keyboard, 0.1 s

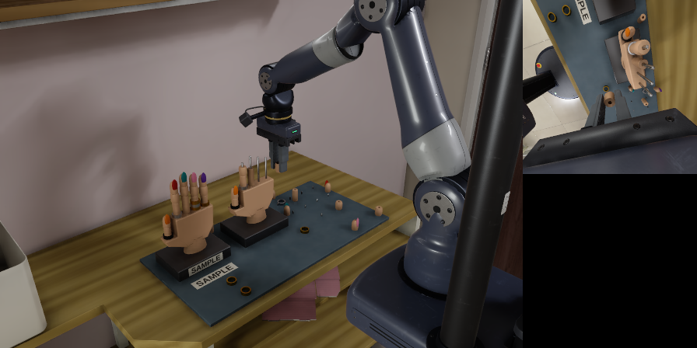R 29 528 1094, 0 100 0, -65 0 76, 19. Base. Camera 745, -1 45 89, 100 3 0

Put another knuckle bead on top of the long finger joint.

> a16 r15 w6 x19
